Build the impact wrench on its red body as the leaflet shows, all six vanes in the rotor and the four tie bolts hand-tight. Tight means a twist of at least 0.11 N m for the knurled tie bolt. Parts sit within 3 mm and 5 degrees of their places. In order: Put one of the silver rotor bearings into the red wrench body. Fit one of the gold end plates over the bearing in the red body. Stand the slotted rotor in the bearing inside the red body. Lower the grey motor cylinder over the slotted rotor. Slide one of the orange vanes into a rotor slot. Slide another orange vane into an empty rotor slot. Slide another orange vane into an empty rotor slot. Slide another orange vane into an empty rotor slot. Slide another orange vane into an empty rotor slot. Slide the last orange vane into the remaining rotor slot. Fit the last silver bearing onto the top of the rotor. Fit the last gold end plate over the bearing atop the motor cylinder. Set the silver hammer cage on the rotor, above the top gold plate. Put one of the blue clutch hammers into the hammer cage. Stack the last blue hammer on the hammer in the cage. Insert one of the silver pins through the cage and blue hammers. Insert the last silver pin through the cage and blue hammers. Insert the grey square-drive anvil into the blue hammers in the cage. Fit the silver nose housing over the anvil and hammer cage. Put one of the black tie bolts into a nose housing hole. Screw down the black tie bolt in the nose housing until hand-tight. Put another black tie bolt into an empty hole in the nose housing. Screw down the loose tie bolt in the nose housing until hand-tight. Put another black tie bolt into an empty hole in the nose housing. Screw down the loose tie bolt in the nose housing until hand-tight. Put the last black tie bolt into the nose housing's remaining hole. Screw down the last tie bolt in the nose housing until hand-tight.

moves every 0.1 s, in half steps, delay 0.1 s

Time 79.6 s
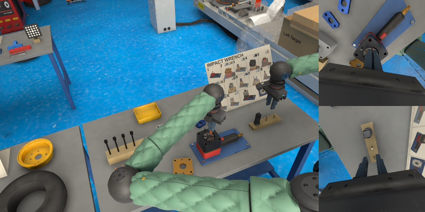C542 R621728489500600500464500593024e745671508 L541727452501600500578499437002e458684358

L500524496e503508501
L500514496
L499506498
hold
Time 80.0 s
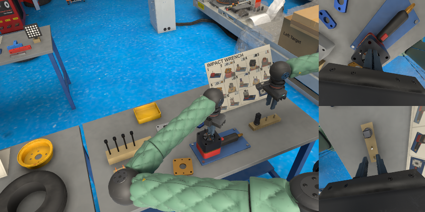C542 R621728489500600500464500593024e745671508 L541732452501600500578499437002e458685358

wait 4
L498498496
hold
L498498496
hold
